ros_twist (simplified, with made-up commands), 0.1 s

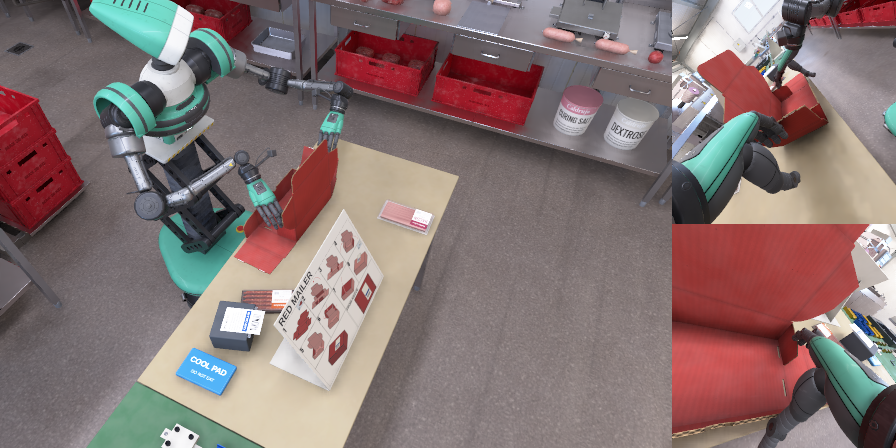R 507 -86 855, 13 5 -99, 89 -44 9, 96, tips 15 -36 106, 22 129 108, 5 129 109, -13 131 104, -31 125 83. L 523 242 918, 5 -22 -97, -18 96 -23, 55, tips 15 -12 125, 21 -82 126, 4 -82 125, -13 -82 122, -28 -84 109. Base. Camera 1261 -934 2119, -33 56 -77, 86 51 1

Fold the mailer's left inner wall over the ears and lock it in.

right_twist: {linear: {x: 0.000, y: 0.000, z: 0.008}, angular: {x: -0.02, y: -0.06, z: -0.06}}
right_gripper: {position: 0.096}
right_thumb: {thumb_x: 0.000, thumb_y: 0.000, thumb_z: 0.000}
right_index: {index_x: 0.000, index_y: 0.000, index_z: 0.000}
right_middle: {middle_x: 0.000, middle_y: 0.000, middle_z: 0.000}
right_ring: {ring_x: 0.000, ring_y: 0.000, ring_z: 0.000}
right_little: {little_x: 0.000, little_y: 0.000, little_z: 0.000}
left_twist: {linear: {x: 0.006, y: -0.041, z: 0.035}, angular: {x: 0.06, y: -0.01, z: -0.08}}
left_gripper: {position: 0.055}
left_thumb: {thumb_x: 0.000, thumb_y: 0.000, thumb_z: 0.000}
left_index: {index_x: 0.000, index_y: 0.000, index_z: 0.000}
left_middle: {middle_x: 0.000, middle_y: 0.000, middle_z: 0.000}
left_ring: {ring_x: 0.000, ring_y: 0.000, ring_z: 0.000}
left_little: {little_x: 0.000, little_y: 0.000, little_z: 0.000}
cmd_vel: {linear: {x: 0.000, y: 0.000}, angular: {z: 0.00}}
